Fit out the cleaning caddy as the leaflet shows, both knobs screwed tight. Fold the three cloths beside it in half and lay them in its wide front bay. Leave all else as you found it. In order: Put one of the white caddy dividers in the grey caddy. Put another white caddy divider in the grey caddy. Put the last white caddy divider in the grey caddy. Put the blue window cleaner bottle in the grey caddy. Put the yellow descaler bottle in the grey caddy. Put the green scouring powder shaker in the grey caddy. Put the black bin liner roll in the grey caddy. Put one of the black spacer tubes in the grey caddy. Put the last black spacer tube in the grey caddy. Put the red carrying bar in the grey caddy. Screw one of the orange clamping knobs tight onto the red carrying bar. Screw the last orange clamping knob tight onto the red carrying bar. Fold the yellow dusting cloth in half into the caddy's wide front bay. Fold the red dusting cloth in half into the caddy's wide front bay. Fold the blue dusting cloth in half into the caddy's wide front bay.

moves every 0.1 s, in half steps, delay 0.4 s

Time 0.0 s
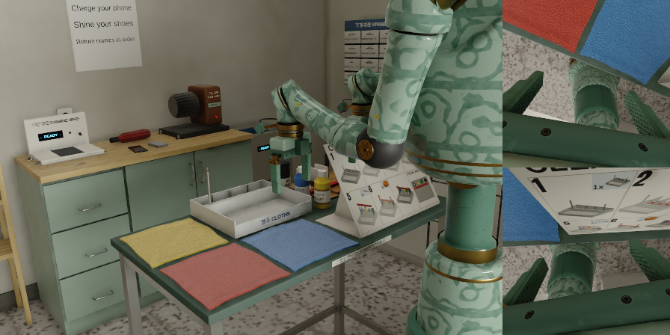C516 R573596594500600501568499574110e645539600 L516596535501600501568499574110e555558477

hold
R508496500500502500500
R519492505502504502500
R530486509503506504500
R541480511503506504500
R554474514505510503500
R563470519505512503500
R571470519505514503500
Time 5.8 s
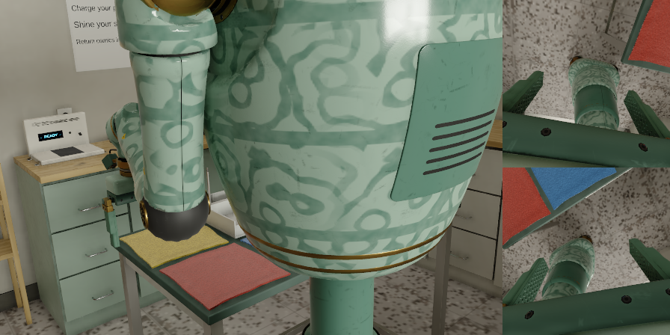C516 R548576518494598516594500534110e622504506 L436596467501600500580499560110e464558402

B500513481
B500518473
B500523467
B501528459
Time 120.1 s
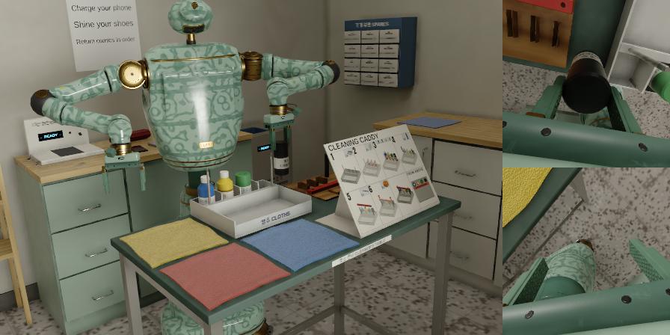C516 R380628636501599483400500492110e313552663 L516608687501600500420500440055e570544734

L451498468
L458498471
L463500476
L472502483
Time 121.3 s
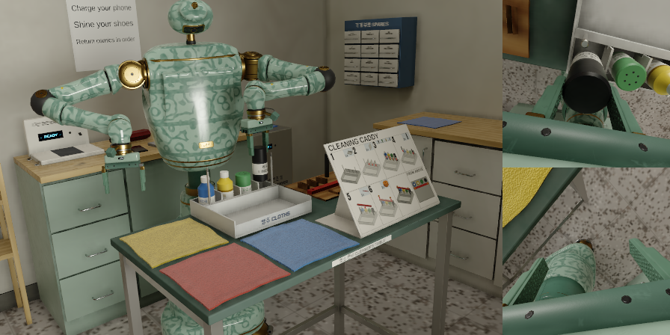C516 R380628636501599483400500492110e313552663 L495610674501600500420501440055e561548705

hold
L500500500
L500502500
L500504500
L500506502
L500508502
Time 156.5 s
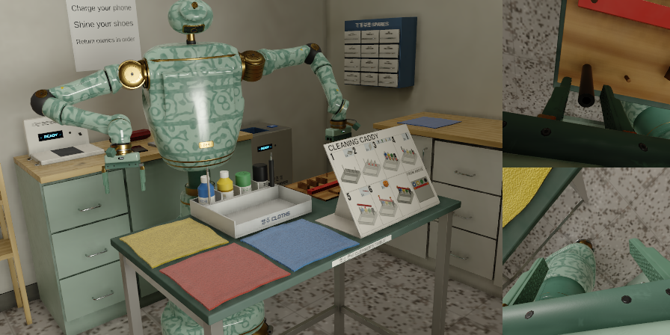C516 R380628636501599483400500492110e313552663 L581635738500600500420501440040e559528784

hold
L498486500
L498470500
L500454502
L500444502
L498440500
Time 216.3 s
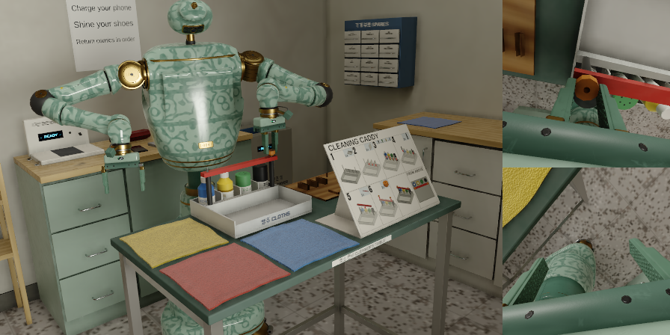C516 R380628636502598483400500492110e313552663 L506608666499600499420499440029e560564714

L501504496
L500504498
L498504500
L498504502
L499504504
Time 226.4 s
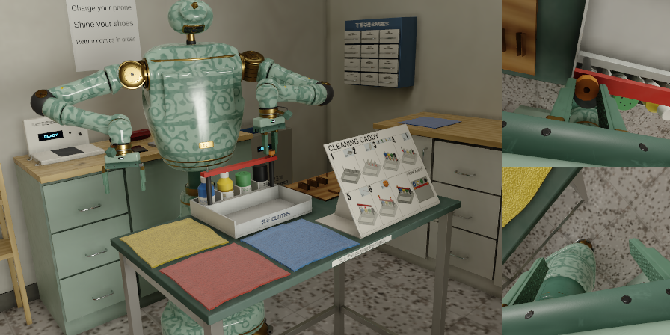C516 R380628636501599483400500492110e313552663 L506608666500600500420500440029e560562713

L495504493
L495504495
L497504496
L500502500
L500502502
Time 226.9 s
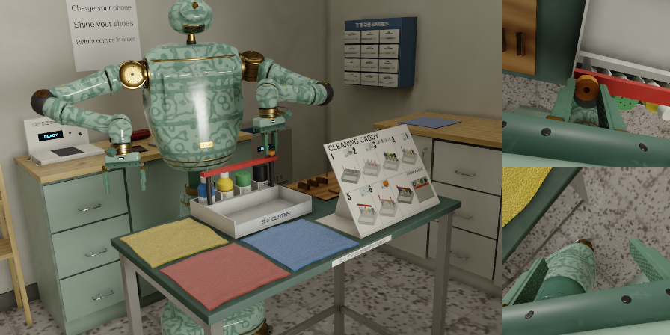C516 R381628636501598483400500492110e313552663 L506608666500600500420501440029e560562712

L503502504
L503504506
hold
hold
hold
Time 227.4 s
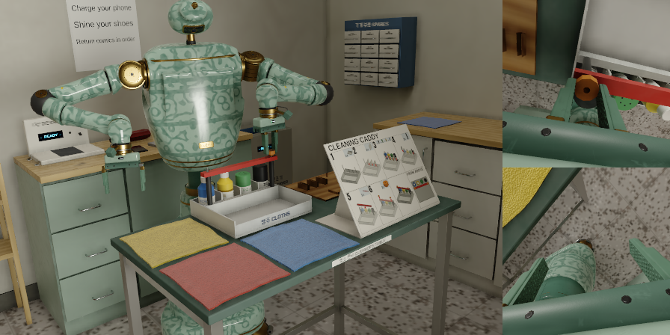C516 R380628636501599483400500492110e313552663 L506608666501600500420501440029e560562713

L503504504
L501504504
L499504504
hold
L497506505
L495504505
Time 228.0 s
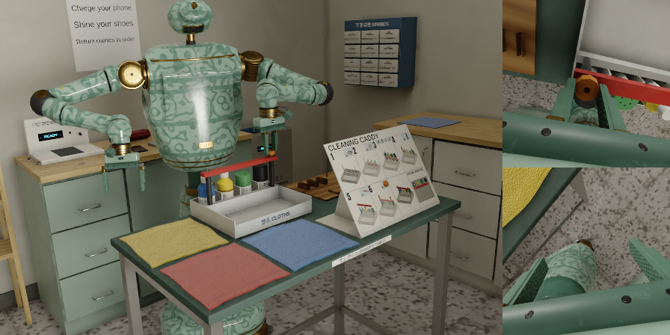C516 R380628635501599483400500492110e313552663 L506608666500600500420500440029e560562713

L493504505
L491504508
L487504508
hold
L491502506
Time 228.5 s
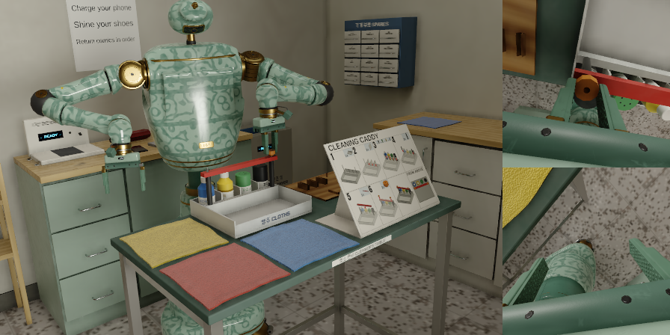C516 R380628636501599483400500492110e313552663 L506608666500600500420500440029e560562713

L496498503
L498498502
L500500500
L496502501
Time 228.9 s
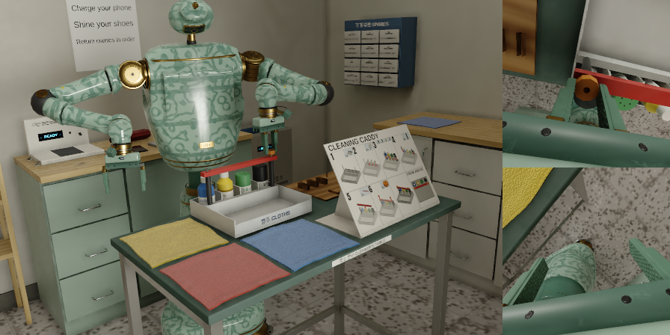C516 R381628636501599483400500492110e313552663 L506607666501600499420500440029e560562712

L496504503
L496506503500498500500
L498508502
L500506502
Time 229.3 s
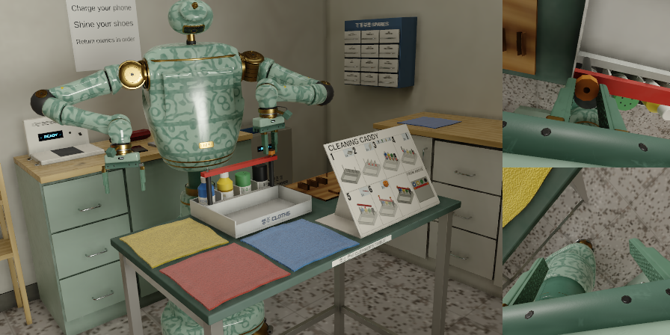C516 R380628636501599483400500492110e313552663 L506608666501600500420500440029e560562713

hold
L502504502
hold
L502504502502502500500
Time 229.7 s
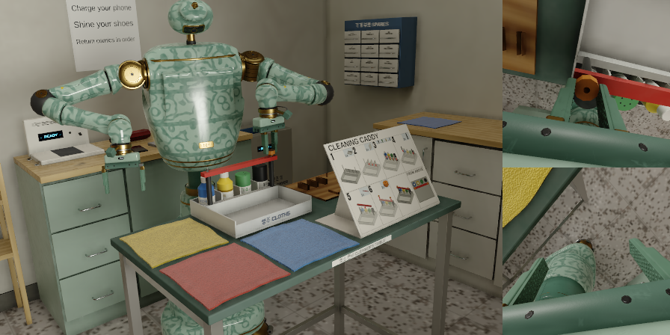C516 R380628636501599483400500492110e313552663 L506608666501600500420500439029e560562713

hold
L500504502
L501504504
L501504506
L501504508
hold
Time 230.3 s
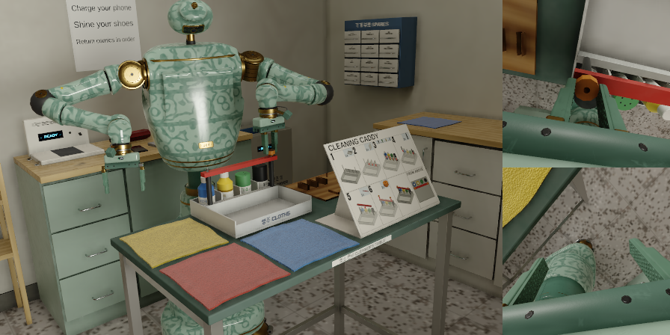C516 R380628636501599483400500492110e313552663 L506608666501600500420500440029e561562713

hold
L501504506
hold
L501504504
hold
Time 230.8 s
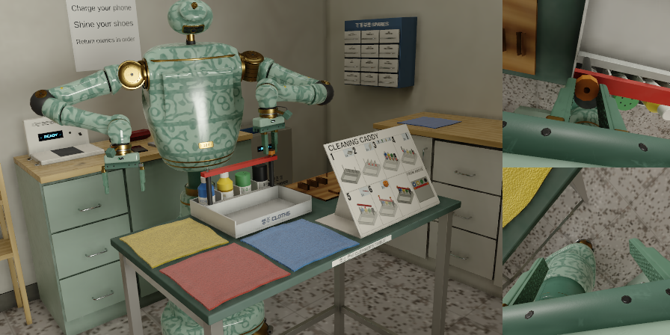C516 R380628635501599483400500492110e313552663 L506608666501600500420500440029e561562713

hold
L501504506502500500504
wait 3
L501504504
hold
hold
L501504504500506500500
L501504504500518500500
L501504504502528500500
L501504504502532500500
L501504504502532500500
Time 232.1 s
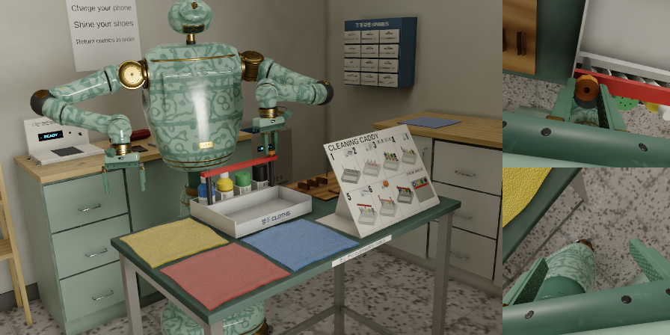C516 R380628636501599483400500492110e313552663 L506608666501600500420501440029e561562713

L501504504502532500500
L501504504502534500500
L501504504502534500500
L501504504502532498500
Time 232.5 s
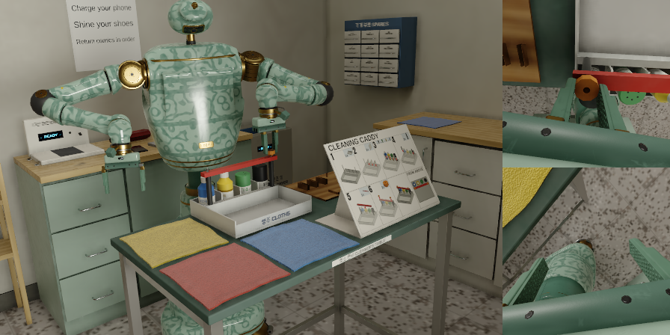C516 R380628636501599483400500492110e313552663 L506608666501600500410500457029e560563713

L501504504502532498500
L501504504502532500500
L500504502502532500500
L501504504502532498500
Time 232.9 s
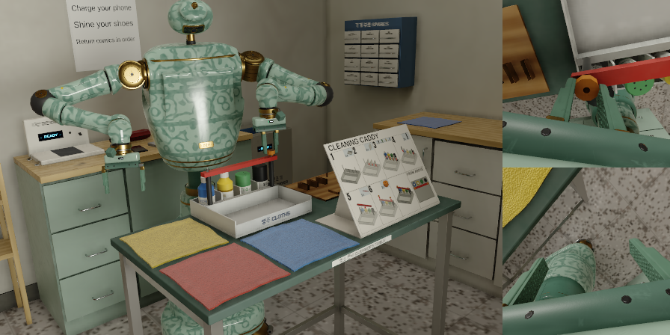C516 R380628636501599483400500492110e313552663 L506608667500600499402500480029e560563714

L501504504502534498500
L501504504504532497500
L501504504502532498500
L500504502502532500500
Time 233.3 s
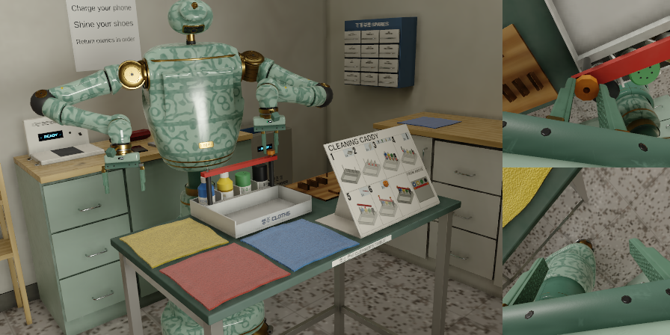C516 R380628636501599483400500492110e313552663 L506608667500600499400500502029e560564714

L501504504502534500500
L501504504502526498500
hold
L501504504502504500500
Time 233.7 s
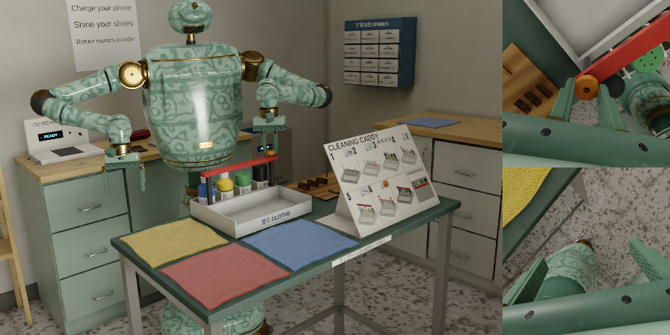C516 R380628636501599483400500492110e313552663 L506608667500600500403501525029e560565714

hold
hold
L501504504502518500500
L501504504502548500500
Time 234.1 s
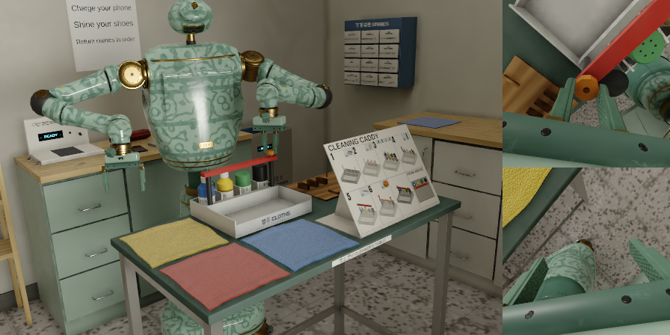C516 R380628636501599483400500492110e313552663 L506608666501600500408501539029e559566714

L501504504502570500500
L500504502504580499500
L500504502504580499500
L500504502504580499500
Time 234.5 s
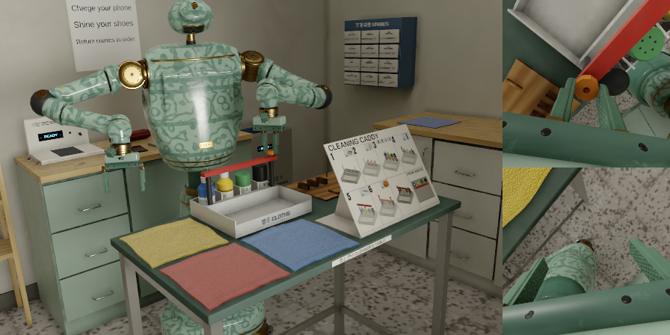C516 R380628636501599483400500492110e313552663 L506608666501600500412501548029e559566714

L503504504502580500500
L503504504502582500500
L501504504504582497500
L501504504504580497500
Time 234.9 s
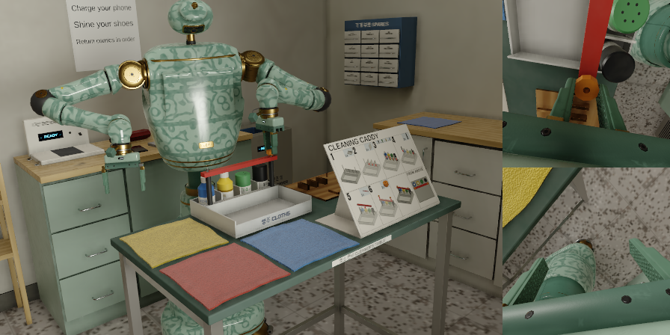C516 R380628636501599483400500492110e313552663 L507608666501600500451501587029e558568714

L501504504504580499500
L501504504504582499500
L501504504504580499500
L501504504504580497500
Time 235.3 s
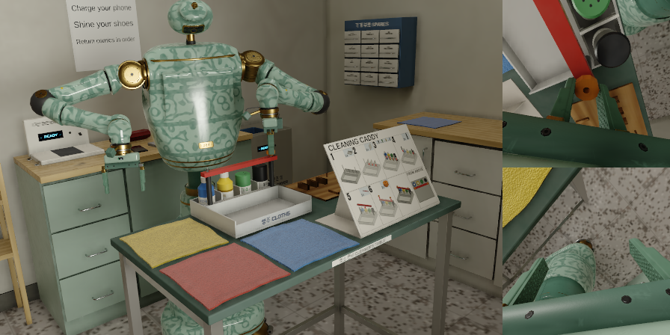C516 R380628636501599483400500492110e313552663 L507608666501600499507501600029e557571715

L501504504504580497500
L501504504504582497500
L501504506504582497500
L501504506504580497500
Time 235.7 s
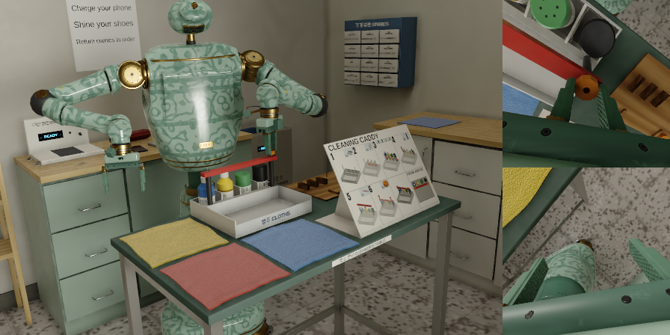C516 R380628635501599483400500492110e313552663 L507608666500600499560501580029e555574715

L501504506504580497500
L501504504504582497500
L501504504504582497500
L501504506504580497500
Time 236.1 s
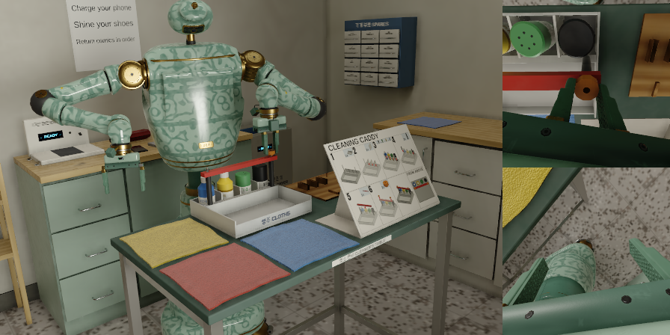C516 R380628635501599483400500492110e313552663 L506608666500600499594500533029e553577715

L501504506504580497500
L501504506504580497500
L501504506502580498500
L501504506502582498500
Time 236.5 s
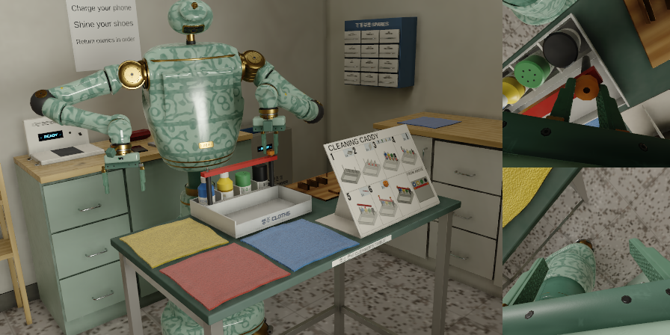C516 R380628635501599483400500492110e313552663 L506608666500600499597500476029e551580715

L501504506502580498500
L501504504502580498500
L501504504504582497500
L501504504504582497500
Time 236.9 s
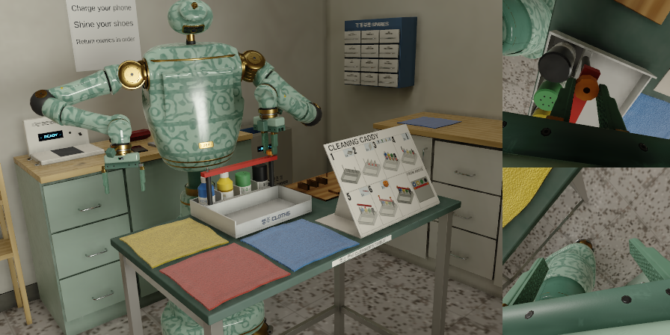C516 R380628635501599483400500492110e313552663 L506608666500600500568499427029e549583716

L501504504502564500500
L501504504502532500500
hold
hold
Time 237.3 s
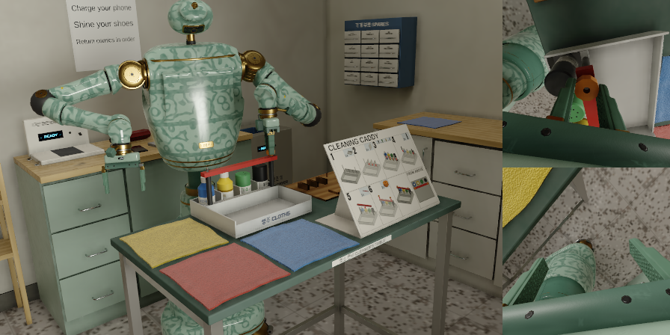C516 R380628636501599483400500492110e313552663 L506608666501600500516499401029e549583716

L500500500500500500516
hold
hold
hold
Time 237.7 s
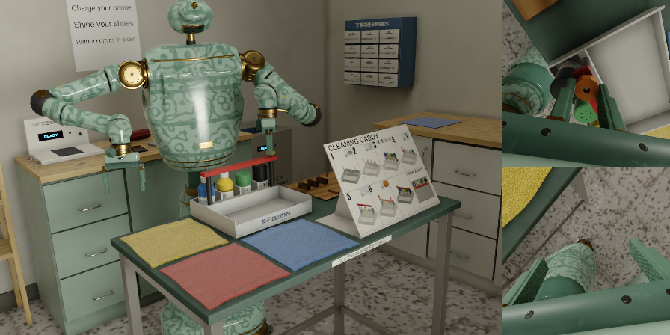C516 R380628636501599483400500492110e313552663 L506608666501600499495499400029e549583716

hold
L500498502500474500500
L502498502498426500500
L502498502498390500500
L502500502498378500500
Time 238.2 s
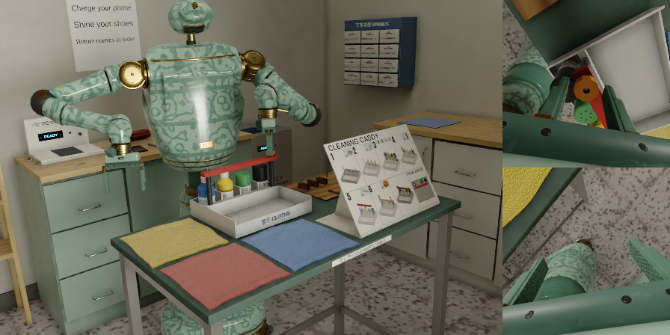C516 R380628636501599483400500492110e313552663 L506608666501600499495499400045e549584716

L500500502498378500500
L500498500496378501500
L502498500496378501500
L502498502498376500500
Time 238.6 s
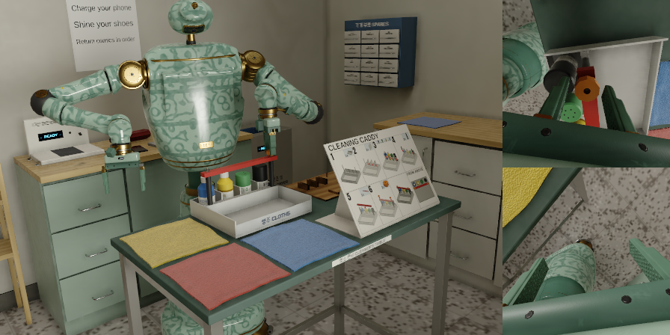C516 R380628636501599483400500492110e313552663 L506608666501600499540499408045e551580715

L500500502498378502500
L498500500498380500500
L500498500498378500500
L502498502498378500500
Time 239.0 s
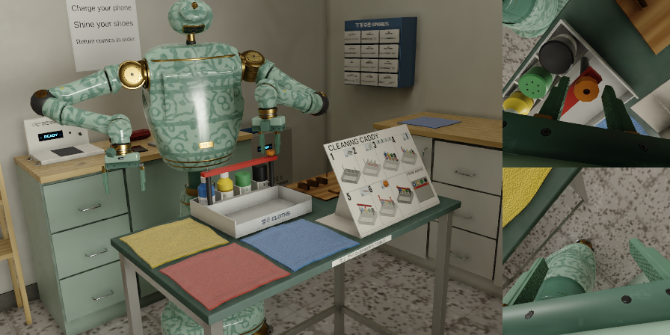C516 R380628636501599483400500492110e313552663 L506608666502600499596498474045e556571714

L500498502496376501500
L500498500498378500500
L500498500498404500500
L500500500500454500500
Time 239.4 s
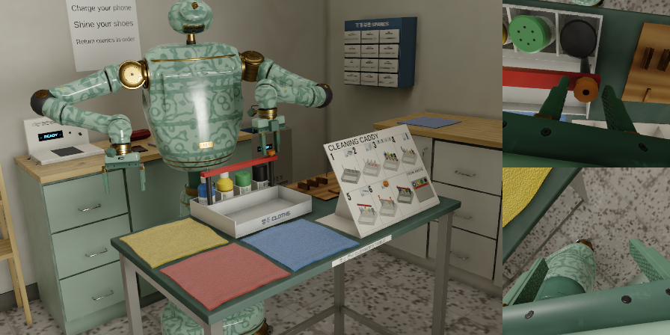C516 R380628636501599483400500492110e313552663 L506608666502600501581498559045e560563712

hold
hold
hold
hold
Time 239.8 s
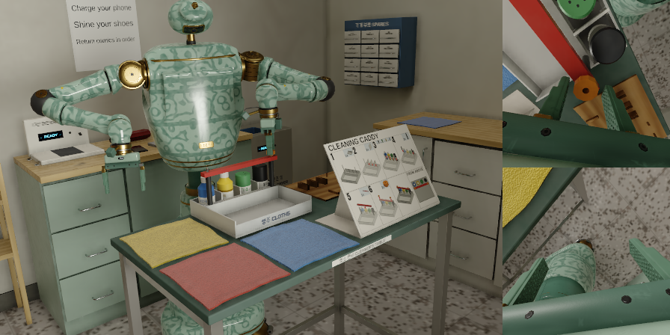C516 R380628636501599483400500492110e313552663 L506608666502600501510499599045e561558711

L498498500500500500494
hold
L500500500498500500494
hold
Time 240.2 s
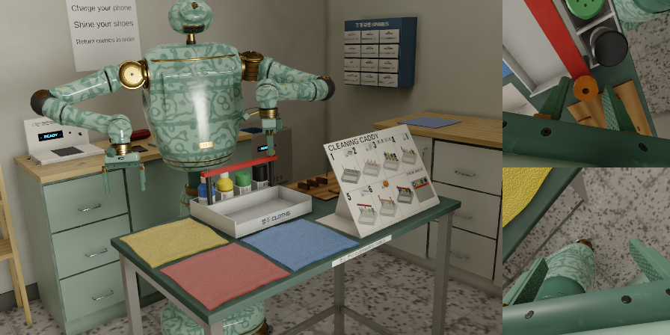C516 R380628636501599483400500492110e313552663 L506608666502600502505498600045e562557711

L500500500500500500494
hold
L500498500500500500494
hold
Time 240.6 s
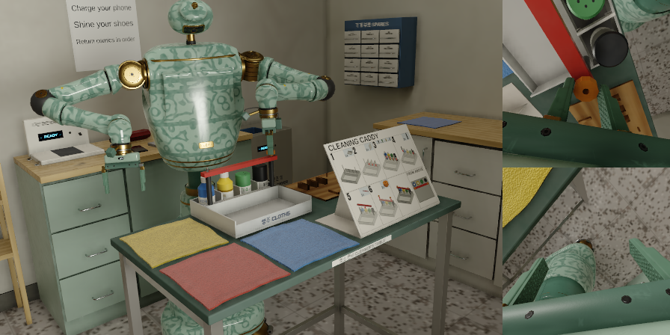C516 R380628636501599483400500492110e313552663 L506608666501600501505499600033e561557711

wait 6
L500498500500518500500
L500498500502550500500
L500498500502572500500
L500498500502580500500
L500498502502582500500
